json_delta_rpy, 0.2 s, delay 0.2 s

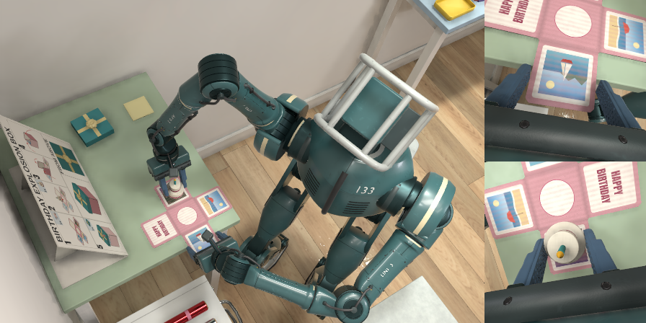R 274 -403 875, 16 30 -94, 89 -45 1, 48. L 347 -245 818, -32 -63 -71, -89 45 0, 86. Base. Camera 852 41 2285, -47 -20 -86, -53 84 9

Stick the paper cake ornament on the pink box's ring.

{"right": {"position": {"x": 3.9, "y": 9.3, "z": 1.2}, "grip": 0.38}, "left": {"position": {"x": 10.2, "y": 19.9, "z": 0.0}, "grip": 0.75}}
